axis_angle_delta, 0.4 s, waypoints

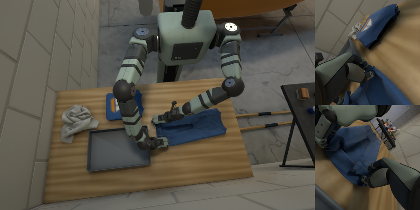R 528 -157 29, 0 3 -100, -4 100 3, 3, tips 14 35 102, 18 50 105, 3 50 104, -11 48 102. L 391 -170 29, -1 -6 -100, 4 100 -6, 5, tips 13 -33 103, 17 -50 105, 3 -50 105, -10 -46 102. Base. Camera 636 -226 982, -35 7 -94, 11 99 3

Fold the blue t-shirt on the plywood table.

right position: -0.2 1.5 4.1; rotation: -1.00 -0.03 0.01 2.4; gripper: 0.0; thumb: 0.0 1.1 -0.4; index: 0.0 -0.9 -0.3; middle: 0.1 -0.4 -0.1; ring: 0.0 -0.1 0.0
left position: -0.2 1.5 4.2; rotation: -1.00 0.00 -0.03 1.5; gripper: 0.0; thumb: 0.2 -1.3 -0.5; index: 0.0 0.9 -0.3; middle: 0.0 0.3 -0.1; ring: 0.0 0.1 0.0
base: 0.0 0.0 0.0
